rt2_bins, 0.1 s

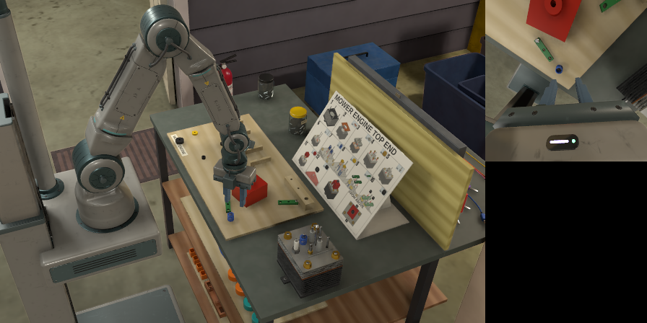R 412 -33 816, 0 0 -100, 70 -71 0, 36. Base. Camera -27 -1170 1926, 29 72 -62, 93 -38 0

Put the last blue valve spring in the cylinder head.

0 127 130 124 128 128 128 172 128 128 128
